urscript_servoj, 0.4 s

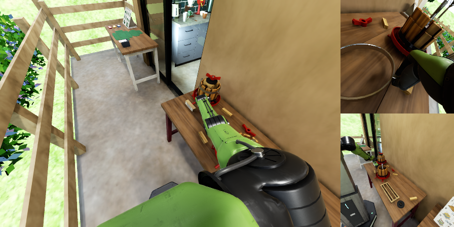R joints 37 25 34 -104 147, 422 -462 58, 1 -2 -100, -98 -20 -1, 0, tips 16 35 124, 16 55 126, 7 44 63, -10 42 56. Torso joints 825. Base. Head -23 53. Camera 119 -30 792, 56 -24 -80, -39 -92 0
servoj([0.6372, 0.4390, 0.5883, -1.8226, 2.5739])
rq_move(255)
set_thumb([0.016, 0.035, 0.124])
set_index([0.016, 0.055, 0.126])
set_middle([0.007, 0.044, 0.063])
set_ring([-0.010, 0.042, 0.056])
set_torso([0.825])
set_base([0.000, 0.000, 0.0000])
set_head([-0.4002, 0.9193])

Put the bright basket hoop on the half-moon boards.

servoj([0.6321, 0.4375, 0.5879, -1.8159, 2.5764])
set_thumb([0.018, 0.063, 0.111])
set_index([0.022, 0.027, 0.111])
set_ring([-0.010, 0.042, 0.055])
set_torso([0.873])
set_base([0.000, 0.000, 0.0004])
set_head([-0.3989, 0.9197])
